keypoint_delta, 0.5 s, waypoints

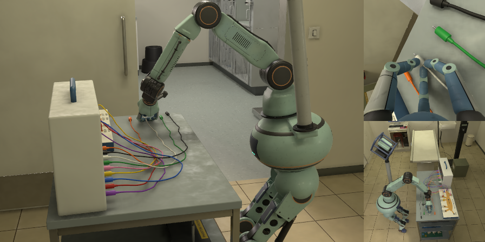R -167 607 1964, -18 72 67, 20 70 -69, 9, tips 0 -19 147, 9 3 146, -9 3 146. Base. Camera 621, 0 30 95, 100 1 0

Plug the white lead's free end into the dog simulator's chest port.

R498456504508526477503509486i492500497m507502498 B500500500
